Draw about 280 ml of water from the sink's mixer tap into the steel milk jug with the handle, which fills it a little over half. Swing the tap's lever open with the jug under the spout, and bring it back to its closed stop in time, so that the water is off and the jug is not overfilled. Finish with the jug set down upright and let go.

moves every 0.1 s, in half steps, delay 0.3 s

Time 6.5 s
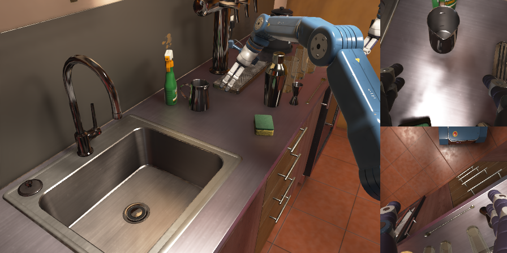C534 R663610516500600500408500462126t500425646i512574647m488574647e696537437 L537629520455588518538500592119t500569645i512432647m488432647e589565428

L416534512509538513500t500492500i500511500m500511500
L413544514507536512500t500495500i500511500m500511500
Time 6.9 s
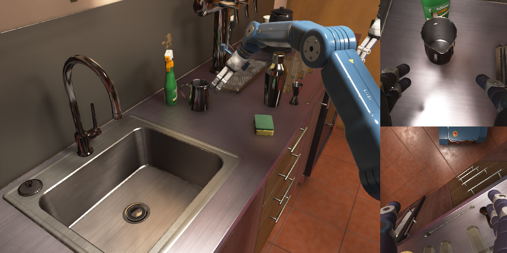C534 R663609516500600500408500462126t500425646i512574647m488574647e696537437 L525634523455584531556500583095t500556645i512444647m488444647e581567427

L462546508499510502500t500493500i500512500m500512500
L481532501t500492500i500505500m500505500
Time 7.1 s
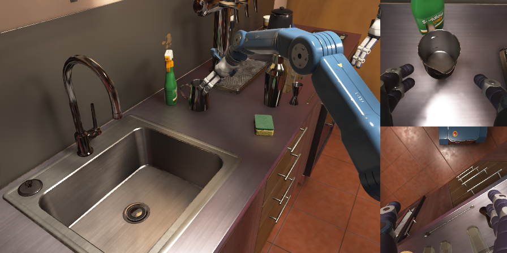C534 R663609516500600500408500462126t500425646i512574647m488574647e696537437 L518638525456582536563500578087t500554646i512450647m488450647e578569427

L496524491t500491500i500498500m500505500
L505520483t500502500i500501500m500501500
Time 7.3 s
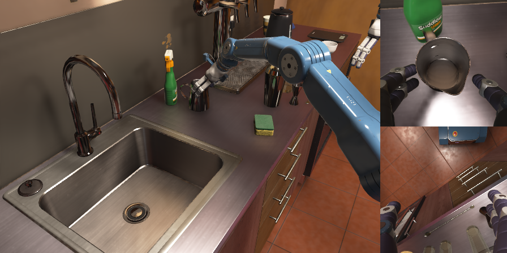C534 R663610516500600500408500462126t500425646i512574647m488574647e696537437 L511643528457582539568501573078t500552646i512456647m488456647e573575428

L511518476t500495500i500510499m500508499
L514504473t500485499i500517498m500516498
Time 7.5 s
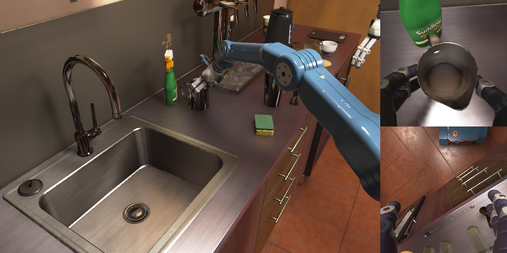C534 R663610516500600500408500462126t500425646i512574647m488574647e696537437 L509645530457581540568501573070t500547646i512459647m488460647e571581430

L519488470496502499500t500476497i500519497m500519497
L526470464
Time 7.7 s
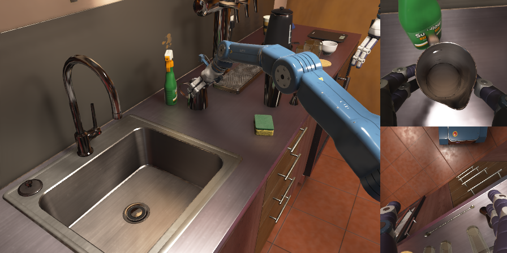C534 R663609516500600500408500462126t500425646i512574647m488574647e696537437 L508645531457581540568500573071t500547646i512458647m488460647e570584431

L532454457500500500500t500473495i500520496m500520496
L530460456
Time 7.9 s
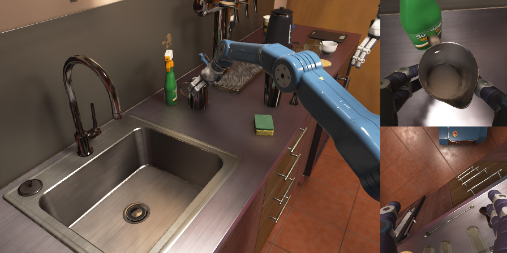C534 R663610516500600500408500462126t500425646i512574647m488574647e696537437 L509642530457581541569500573067t500547646i512462647m488464647e571581430

L525474463498498499500
L515490475t500474496
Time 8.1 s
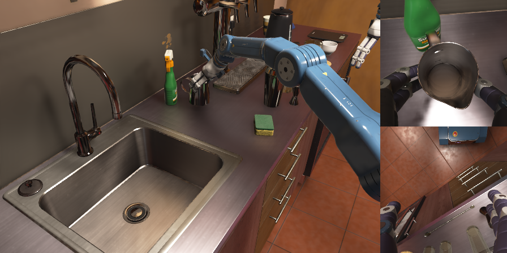C534 R663610516500600500408500462126t500425646i512574647m488574647e696537437 L511636528457580542569500572066t500546646i512462647m488464647e573573427

L509502484498500499500
hold
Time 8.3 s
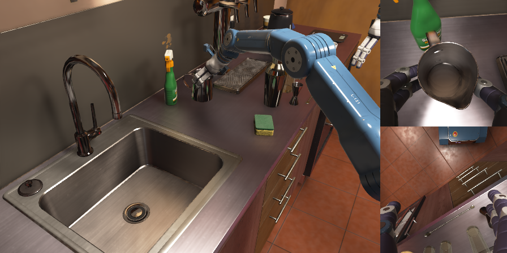C534 R664609516500600500408500462126t500425646i512574647m488574647e696537437 L513632526456580542569500572066t500546645i512462647m488464646e573570425

hold
L503498488
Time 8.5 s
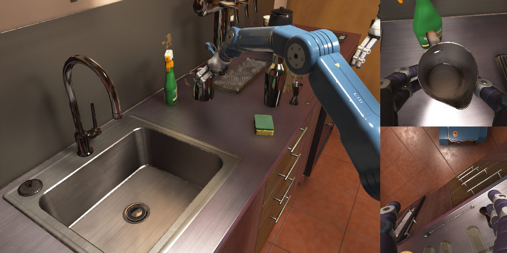C534 R663609516500600500408500462126t500425646i512574647m488574647e696537437 L514632525456580541569500573066t500546645i512462647m488464646e574567424

hold
L503498490
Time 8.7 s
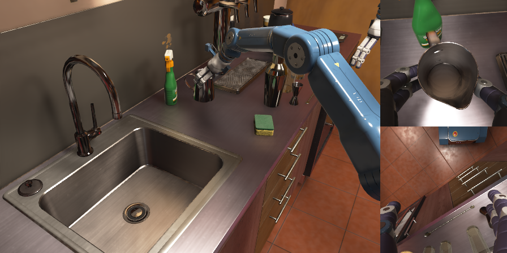C534 R663610516500600500408500462126t500425646i512574647m488574647e696537437 L514632525457580541569500572066t500546645i512462647m488464646e574567424

hold
L503496490
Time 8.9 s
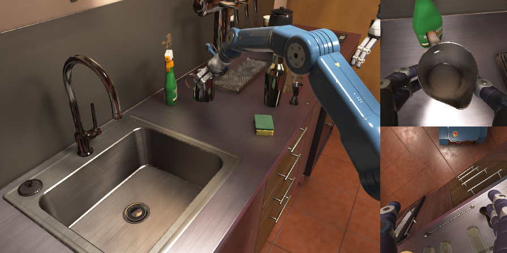C534 R663609516500600500408500462126t500425646i512574647m488574647e696537437 L514632524457580541569500572066t500546645i512462647m488464646e574567424

hold
hold
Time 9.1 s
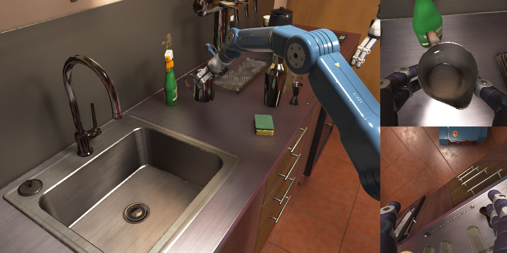C534 R663610516500600500408500462126t500425646i512574647m488574647e696537437 L514632524457580541569500572066t500546645i512462647m488464646e574567424

hold
L492496475502498501500
L481496455502496501500
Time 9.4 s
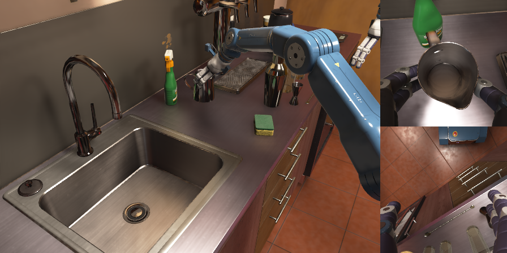C534 R663610516500600500408500462126t500425646i512574647m488574647e696537437 L514632524457580541569500572066t500546645i512462647m488464646e574567424

L466494435499492502500
L454494417499488502500
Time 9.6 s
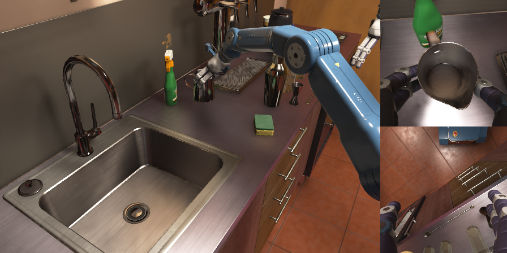C534 R663610516500600500408500462126t500425646i512574647m488574647e696537437 L514632524457580541569500572066t500546645i512462647m488464646e574567424

L447496407500488500500
L442496399500488500500
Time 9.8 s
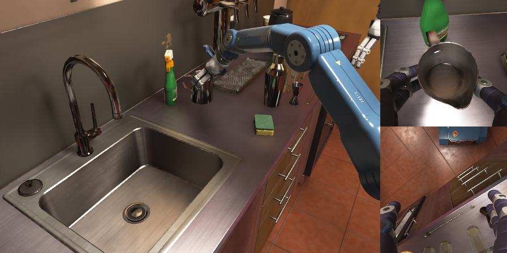C534 R663610516500600500408500462126t500425646i512574647m488574647e696537437 L511632519456580541568500574066t500546645i512462647m488464646e573564421

L440496399500486500500
L440494399499486502500
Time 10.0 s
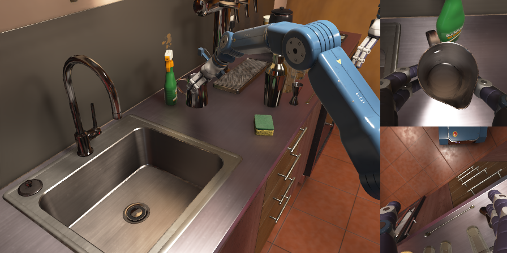C534 R663610516500600500408500462126t500425646i512574647m488574647e696537437 L506632511454580539565500576066t500546645i512462647m488464646e570561416

L441494395498486501500
L441496395498486501500
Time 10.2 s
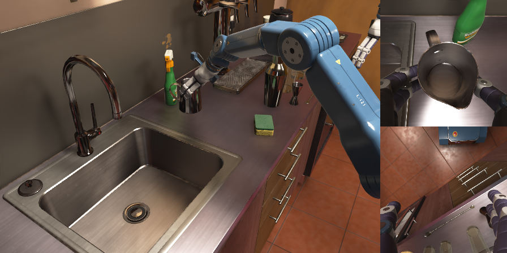C534 R663610516500600500408500462126t500425646i512574647m488574647e696537437 L499632501453580537562499579066t500546645i512462647m488464646e566557409

L441502397498486501500
L441510397498486499500
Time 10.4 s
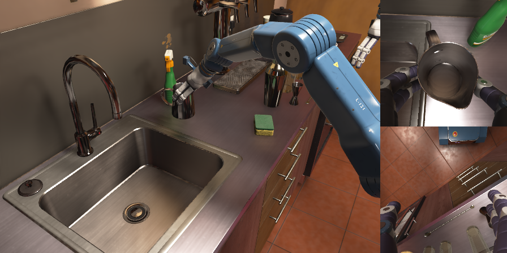C534 R663610516500600500408500462126t500425646i512574647m488574647e696537437 L493632491451580535558499581066t500546645i512462647m488464646e561555401

L445522398498486499500
L446534400499488502500
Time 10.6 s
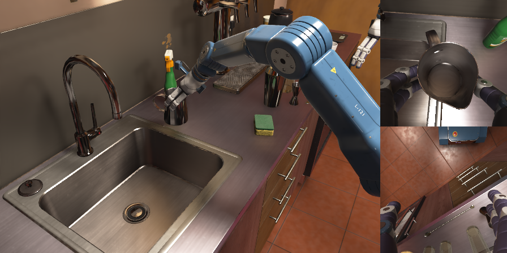C534 R663610516500600500408500462126t500425646i512574647m488574647e696537437 L486632481450580533554500584066t500546645i512462647m488464646e555554393

L449550405499488502500
L452562410498490499500
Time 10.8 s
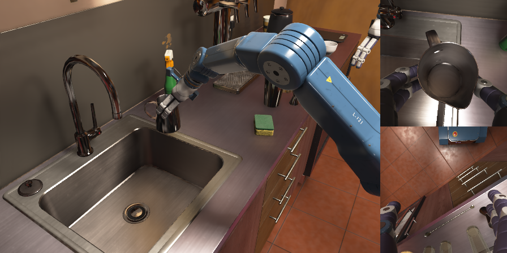C534 R663610516500600500408500462126t500425646i512574647m488574647e696537437 L479634469449580530550499587066t500546645i512462647m488464646e547557380

L458572416498490499500
L463578422498492501500
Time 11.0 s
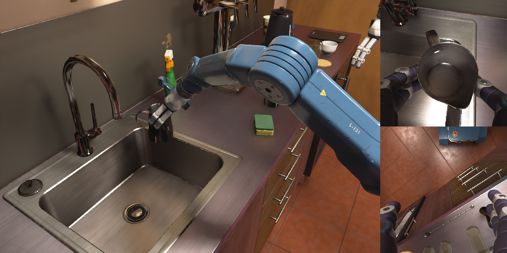C534 R663610516500600500408500462126t500425646i512574647m488574647e696537437 L474638462447580529548499588066t500546645i512462647m488464646e544559376

L467584425498492501500
L466582427
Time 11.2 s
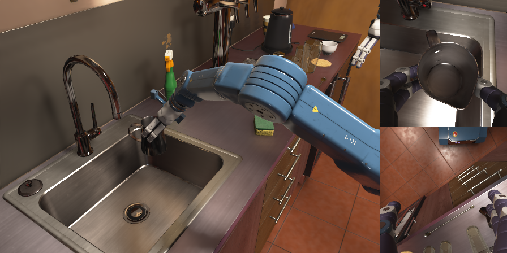C534 R663609516500600500408500462126t500425646i512574647m488574647e696537437 L469645454447580527545499589066t500546645i512462647m488464646e538565369

L466580427498494499500
L468576427498492499500
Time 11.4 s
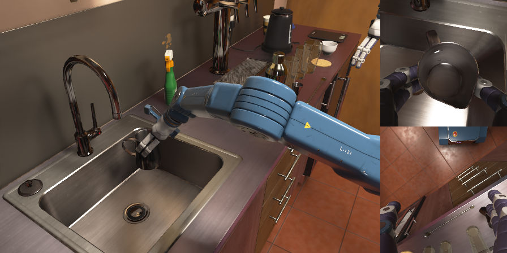C534 R663610516500600500408500462126t500425646i512574647m488574647e696537437 L465654448446580526543500590066t500546645i512462647m488464646e534572364

L473572431
L477562438
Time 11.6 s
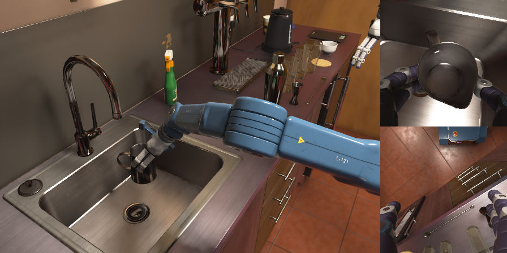C534 R663610516500600500408500462126t500425646i512574647m488574647e696537437 L461664441446580525541500591066t500546645i512462647m488464646e530579360

L483550450499498502500
L489542458
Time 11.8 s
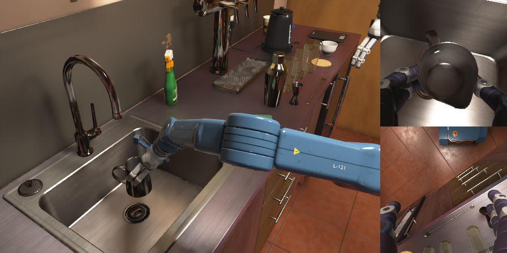C534 R663610516500600500408500462126t500425646i512574647m488574647e696537437 L456674434445580523539500592066t500546645i512462647m488464646e527588356

L496532470
L501522480
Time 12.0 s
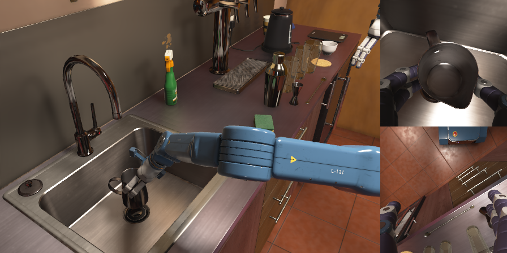C534 R663610516500600500408500462126t500425646i512574647m488574647e696537437 L454679430445580523539500592066t500546645i512462647m488464646e527590355

L506508485
hold
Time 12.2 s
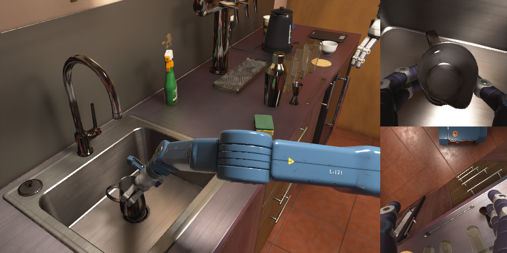C534 R663609516500600500408500462126t500425646i512574647m488574647e696537437 L452685428445580523538500592066t500546645i512462647m488464646e526592356

hold
hold
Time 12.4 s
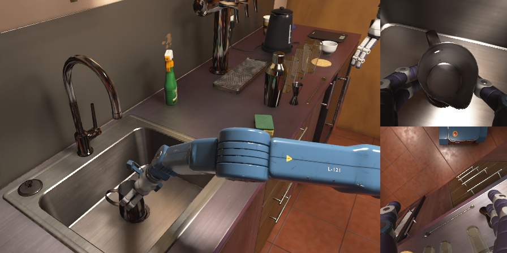C534 R663610516500600500408500462126t500425646i512574647m488574647e696537437 L452687427444580523538501592066t500546645i512462647m488464646e526593357

L504496486t500481498i500515498m500515498
Lt500494500i500505500m500505500
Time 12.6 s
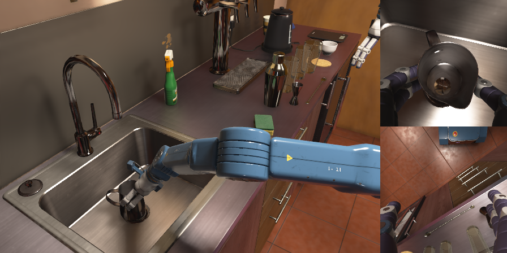C534 R663610516500600500408500462126t500425646i512574647m488574647e696537437 L452687427444580523538500592066t500546645i512462647m488464646e526593358

Lt500501500i500499500m500499500
Lt500503500i500497500m500497500
Lt500504500i500495500m500495500
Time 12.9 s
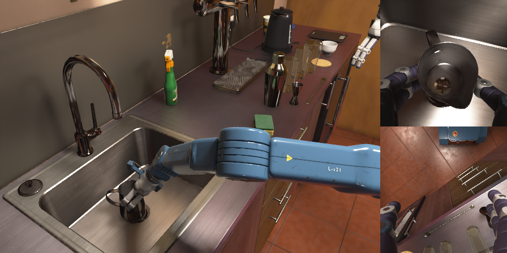C534 R663610516500600500408500462126t500425646i512574647m488574647e696537437 L452687427444580523538500592066t500546645i512462647m488464646e526593358

Lt500513500i500482500m500480500
Li500485500m500483500
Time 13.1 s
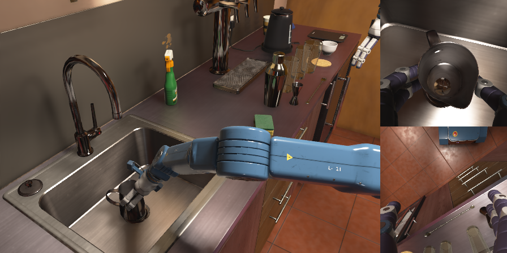C534 R663610516500600500408500462126t500425646i512574647m488574647e696537437 L452687428444580523538500592068t500548645i512461647m488463647e526593358

Lt500504500i500490499m500489499
Lt500498500
